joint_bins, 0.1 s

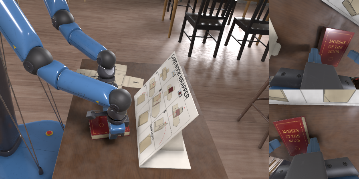R joints 19 30 60 11 -99 -38, 562 -336 40, -8 23 -97, 33 -91 -25, 0. L joints -41 33 55 7 -75 60, 510 -191 40, 8 -23 -97, 33 -91 25, 0. Torso joints 727. Base. Camera 632 -1012 749, -1 82 -58, 99 9 11

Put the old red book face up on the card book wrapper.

128 128 125 128 131 128 0 128 130 121 128 133 128 1 128 128 128 128
